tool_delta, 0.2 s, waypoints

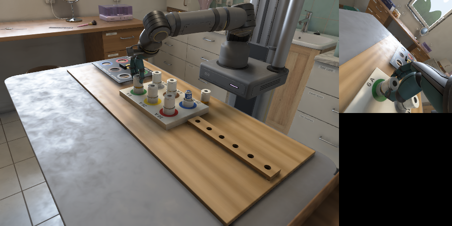R -93 322 758, 0 100 -1, -49 0 87, 30, tips 12 17 104, 21 60 105, 5 60 105. Base. Camera 408, 2 52 86, 100 -4 0

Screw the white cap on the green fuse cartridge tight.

R500499501500499448514t501493500i500508500m500509500 B500500500
